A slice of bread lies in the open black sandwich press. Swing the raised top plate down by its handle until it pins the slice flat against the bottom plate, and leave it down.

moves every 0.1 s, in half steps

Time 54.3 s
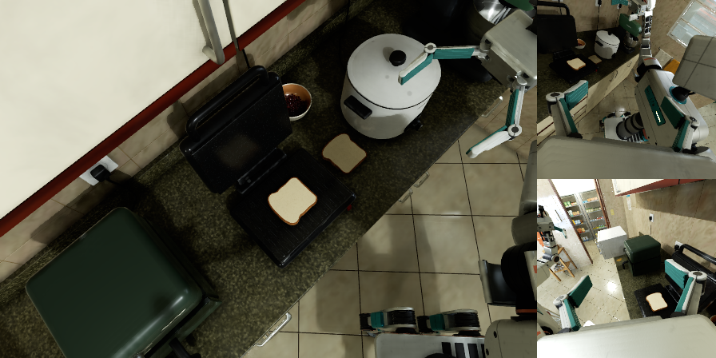C568 R556619324418527450447497585144e651675356 L528620185541543580591479465144e521668104

R500500500500500500488
R488506500503500499500
R467514502508502498477
R441526504516504495500
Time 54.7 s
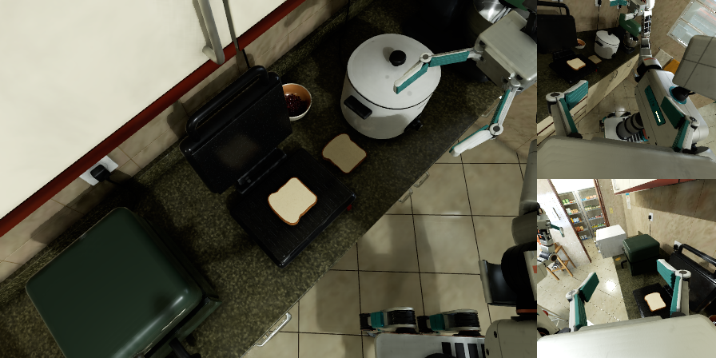C568 R552621324418529451448495585121e651674356 L528620185541543580591479465144e521668104

R417534504523508492488
R400542506528510491500
R389546509531510490489
R382548514534510489500e404470524
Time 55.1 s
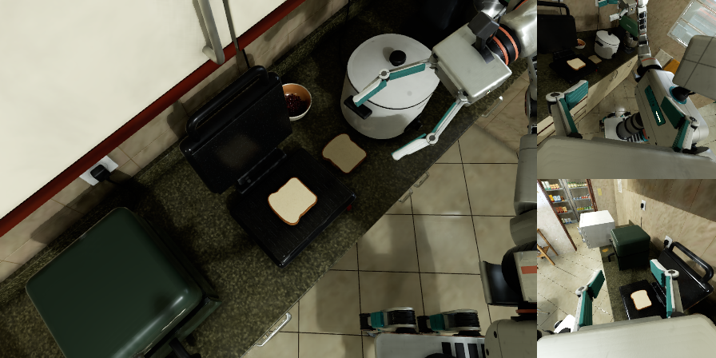C568 R535628325418541461451484586098e642668359 L528620185541543580591479465144e521668104

R378548517536512488488e379480524
R379546520539514487500
R380546522541514488489
R382542526541514488500
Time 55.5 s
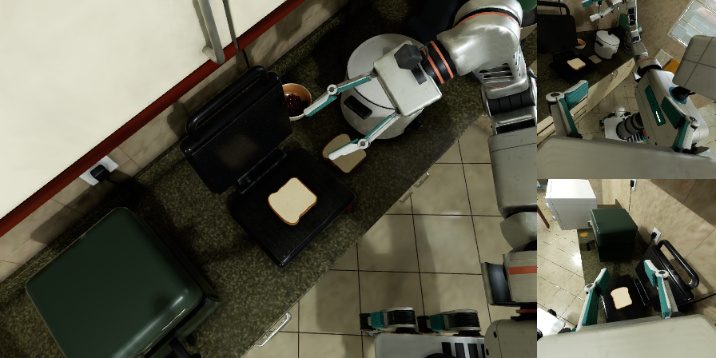C568 R517635328419553475454469584075e619666363 L528620185541543580591479465144e521668104

R386540528542514487488
R389536530542514487500
R396532531542516487489
R402528532542516487500
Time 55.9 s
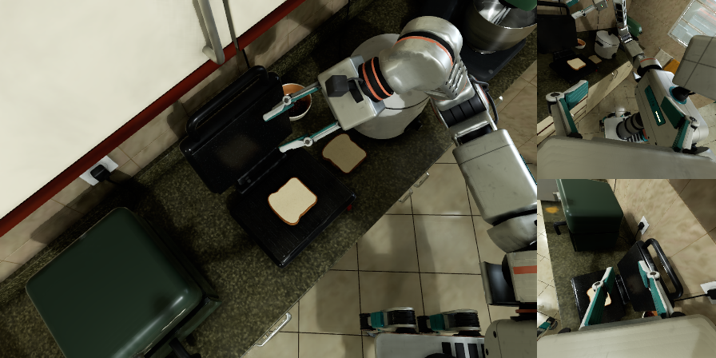C568 R495643334423564498457452577052e593668361 L528620185541544580591479465144e521668104

R409524536544514488500
R414522539544514488500e435464473 Le500498500
R419518542544514488500e450456474
R426514546544514488500e461448476
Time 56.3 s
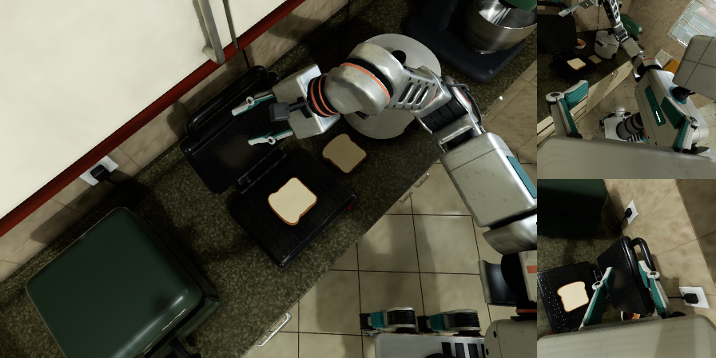C568 R480647341430568520458437566052e580663356 L528620185541544580591479465144e521668104

R432510549544514488500e465452476
R439508551541514488500e468452475
R451504546536512488500e471460477
R462500539530510492500e478468481
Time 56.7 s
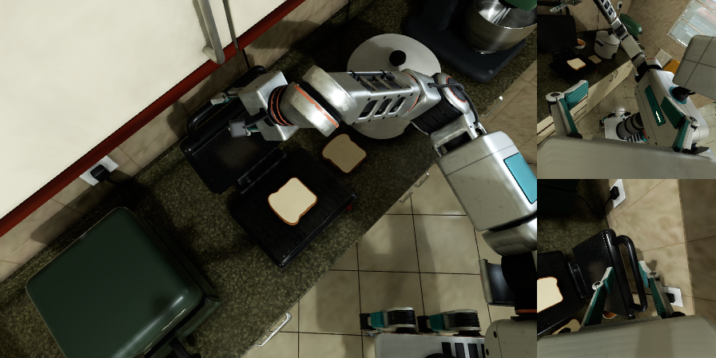C568 R470648349437566541457427553052e574655351 L528620185541543580591479465144e521668104

R474498531524506495500e489474487
R486498522515504497500
R493498512
hold
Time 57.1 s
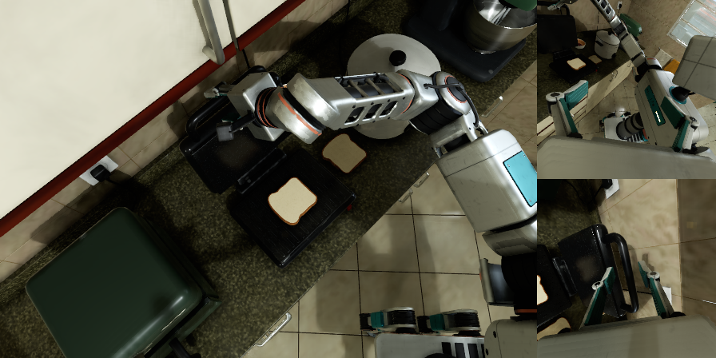C568 R467648352440564548456423547052e572651350 L528620185541543580591479465144e521668104

hold
R500500500
hold
hold
R490512506e498498499
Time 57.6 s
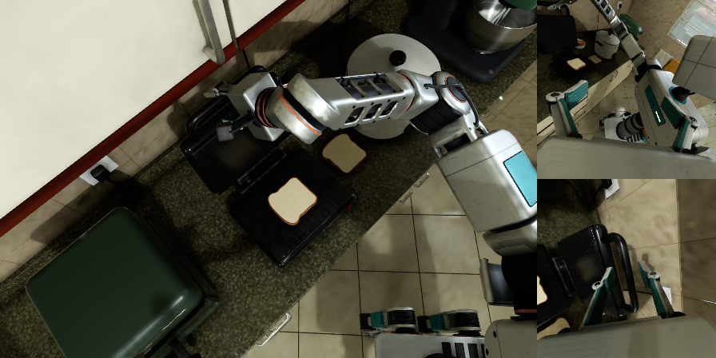C568 R467648352440564548457423547052e572651350 L528620185541543580591479465144e521668104

R477524512e498498499
R466536520e497498498
R464538523500502500486e495500497
R469534522e497502498
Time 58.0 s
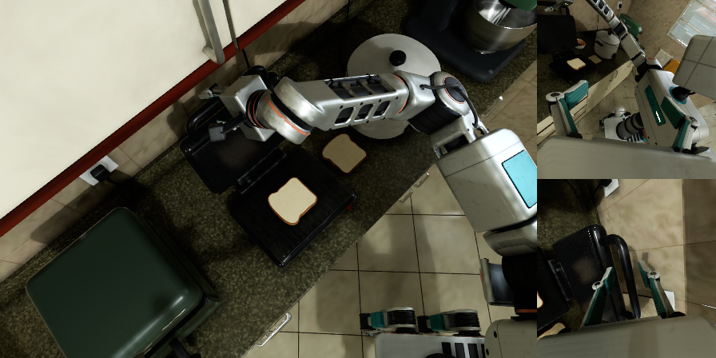C568 R462653355440564548457423548052e571651349 L528620185541543580591479465144e521668104

R476528519e497500498
R486518513
hold
hold
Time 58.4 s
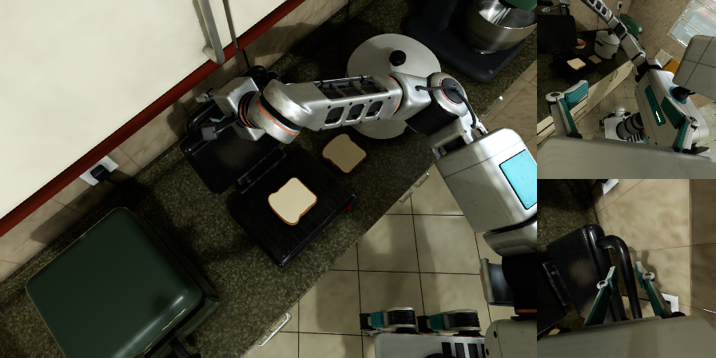C568 R459657357440564548457423548038e571651349 L528620185541543580591479465144e521668104

R500500500500498500479
hold
R500500500500500500500
R500504500500500500494
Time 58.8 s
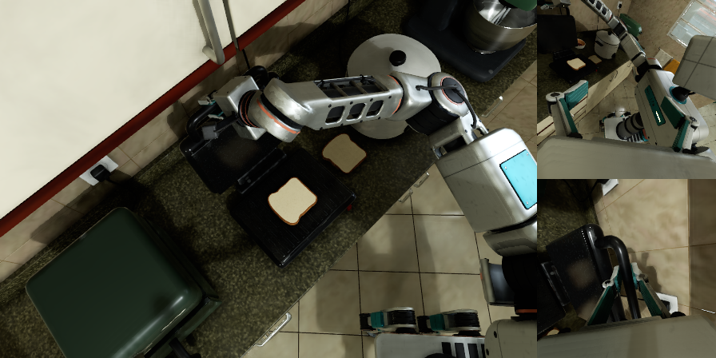C568 R459656358440564548457423547021e571651349 L528620185541543580591479465144e521668104

hold
hold
R510500487499502497500
R521498475e513478501
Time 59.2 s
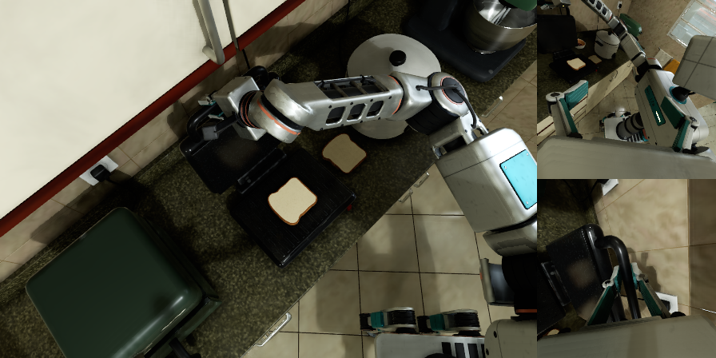C568 R459656357440563549457423547021e571651349 L528620185541543580591479465144e521668104

R538496457500504496500e518472501
R550494443501504494500e522468501
R565498429499506493500e523464499
R575502416498506492500e527454497
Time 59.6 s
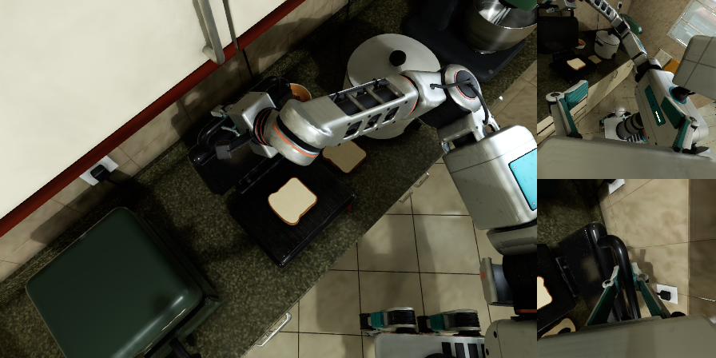C568 R468655347443564551457423547021e575646349 L528620185541543580591479465144e521668104

R581512408499506490500e529448493
R586510404500508491500e524450490
R585518405499508490500e519448486
R581526408499508490500e514450483
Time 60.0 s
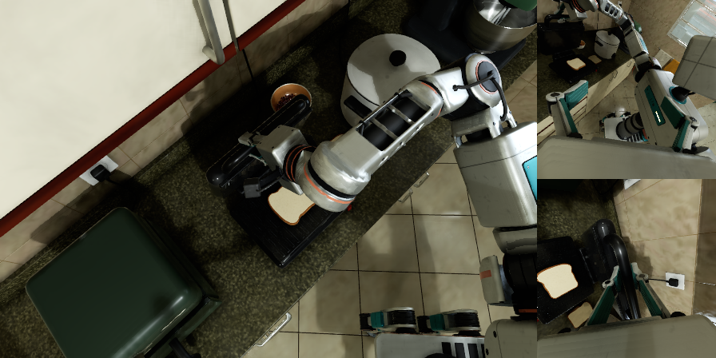C568 R483657331448566554456425549021e579637348 L528620185541543580591479465144e521668104

R580536410500506491500e508458482
R579544411500506491500e499468481
R576554414500508491500e492466477
R571562418499508490500e488464473
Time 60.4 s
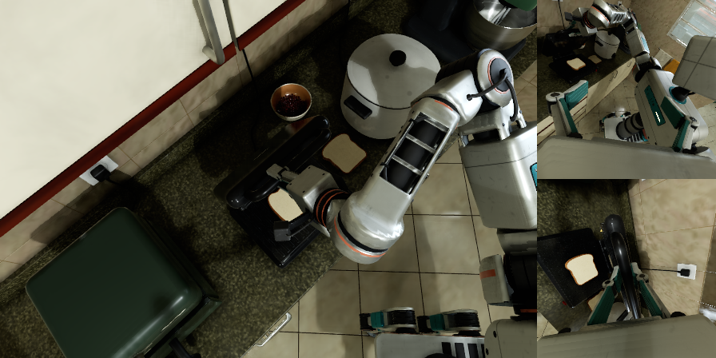C568 R496665317453567557455426550021e580631345 L528620185541544580591479465144e521668104

R569570422501508489500e477470471
R564576426500508491500e468480471
R560584430500508491500e460480464
R557590435500508491500e452488462
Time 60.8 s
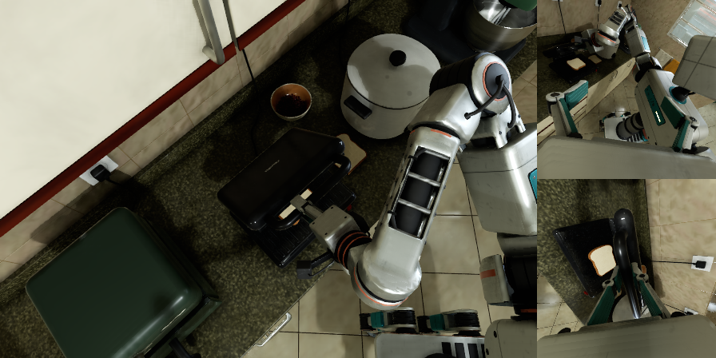C568 R506677306458568560454427551021e575626339 L528620185541544580591479465144e521668104

R552596440500506491500e444500462
R547600444499506490500e437508460
R541604452500506491500e431514455
R536608456500508491500e426526456
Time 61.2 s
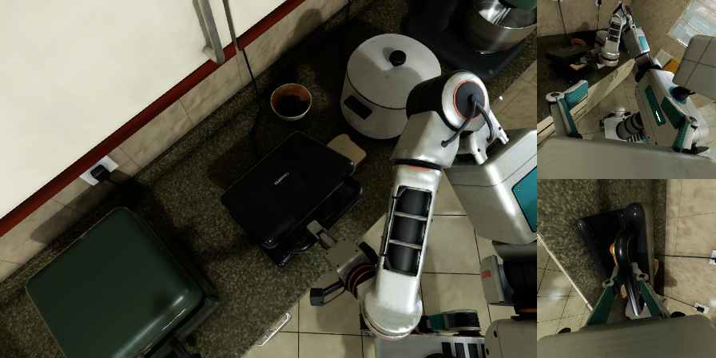C568 R515695296464569563453429552021e564626332 L528620185541544580591479465144e521668104

R530618466500508491500e425542458
R525616472499506490500e430552465
R517606482499506493500
R512590486499504493500
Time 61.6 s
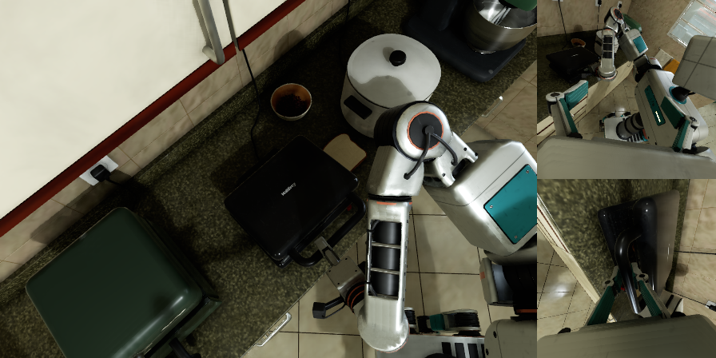C568 R519715291470570565452430553021e551634325 L528620185541544580591479465144e521668104

R508574490498504495500
R506560494498504495500
R503542495
R502528497
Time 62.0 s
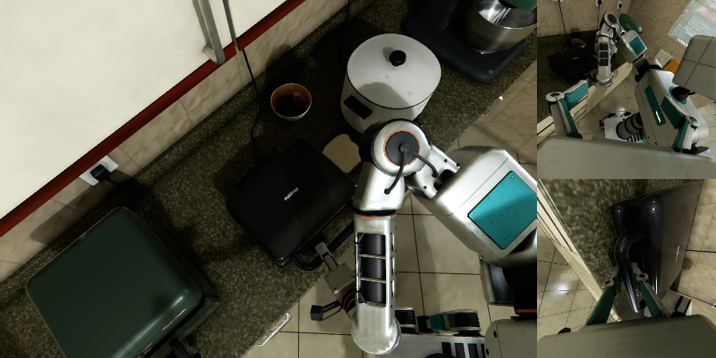C568 R520726290473570566451431553021e545641321 L528620185541544580591479465144e521668104

R502518497
hold
hold
R501512498497500498522
hold
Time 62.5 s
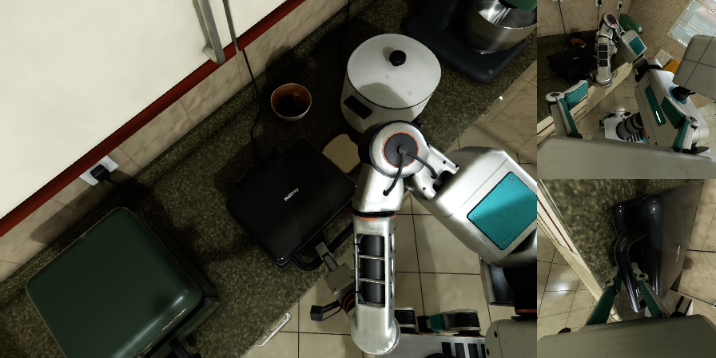C568 R520727290473570566451431553021e544641321 L528620185541543580591479465144e521668104

hold
hold
hold
hold
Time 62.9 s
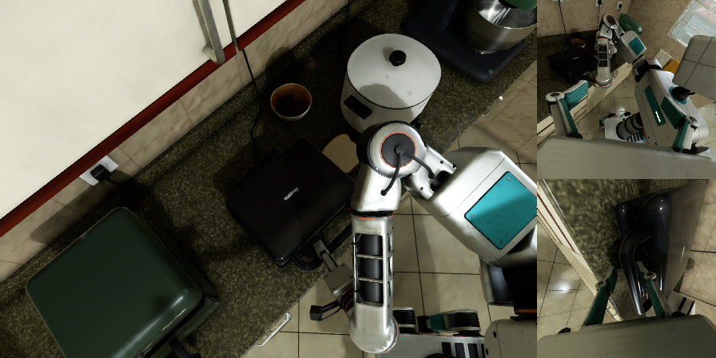C568 R520728290474571565451432554043e544643321 L528620185541543580591479465144e521668104

R501496498
R503482490
R509464480
R515444465e503448465
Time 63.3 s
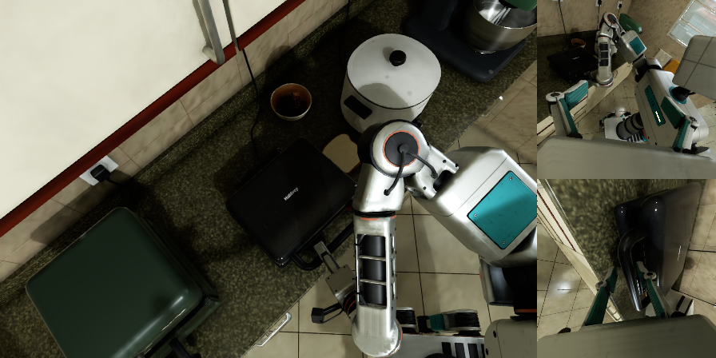C568 R521724288474571565451432554043e545641321 L528620185541543580591479465144e521668104

R518432455500500500527
R518420451
R520414452
R518414455
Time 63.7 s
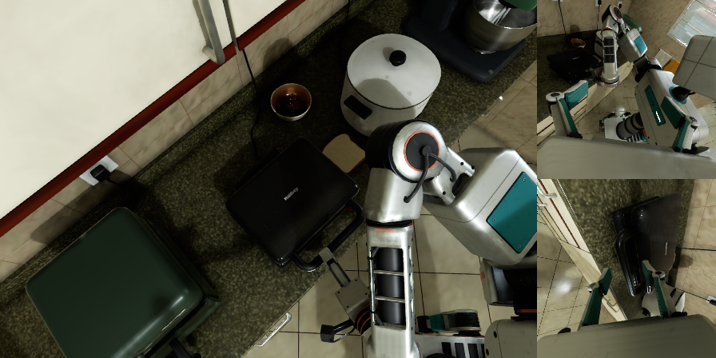C568 R524713280473571565451432554066e546630314 L528620185541543580591479465144e521668104

R518420460
R514432467
R511448476
R505470487
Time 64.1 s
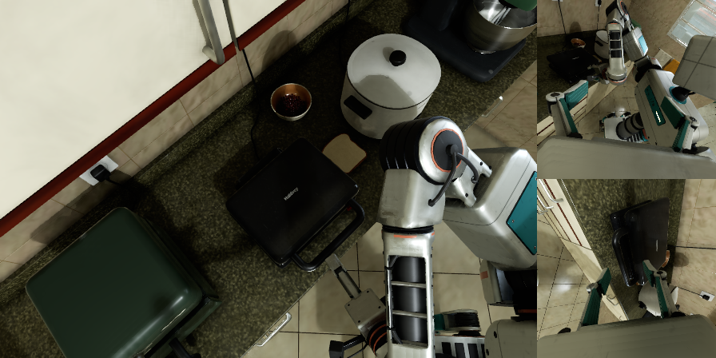C568 R527700274473571565451432555070e550622310 L528620185541543580591479465144e521668104

R501486494
hold
hold
hold
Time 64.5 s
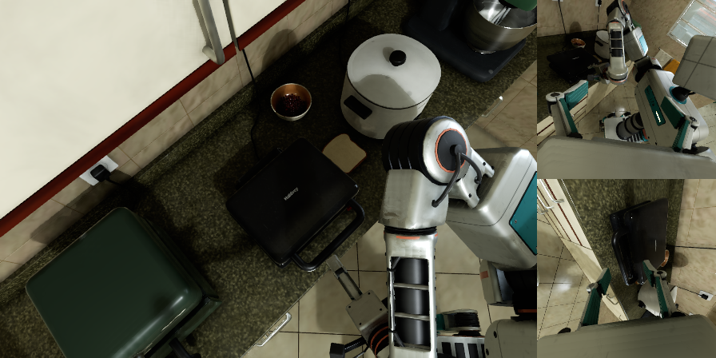C568 R527698273474571565451432554070e550620309 L528620185541543580591479465144e521668104

hold
hold
hold
hold
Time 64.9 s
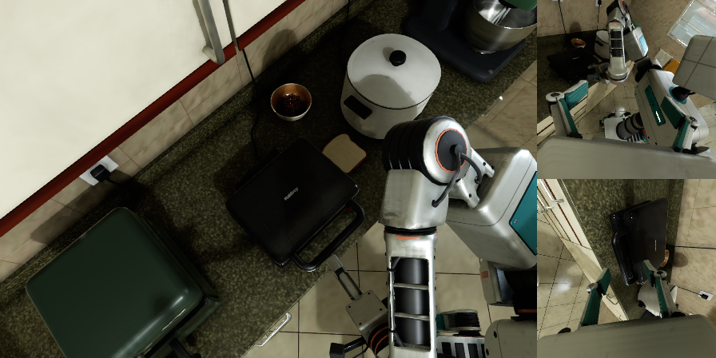C568 R527698273474571565451432554070e550620309 L528620185541543580591479465144e521668104

hold
